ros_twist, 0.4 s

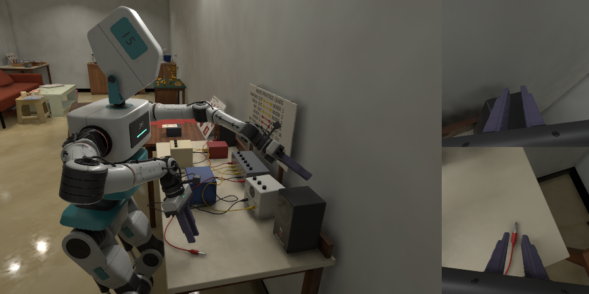R 399 -245 76, 35 -5 -93, -15 -99 0, 26. L 780 -96 261, 82 -36 -45, -10 -85 51, 23. Base. Camera 538 -989 696, -7 93 -36, 100 9 4

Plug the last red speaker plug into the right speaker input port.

right_twist: {linear: {x: 0.000, y: 0.000, z: -0.038}, angular: {x: 0.00, y: 0.00, z: 0.00}}
right_gripper: {position: 0.026}
left_twist: {linear: {x: 0.000, y: 0.000, z: 0.000}, angular: {x: 0.00, y: 0.00, z: 0.00}}
left_gripper: {position: 0.023}
cmd_vel: {linear: {x: 0.000, y: 0.000}, angular: {z: 0.000}}
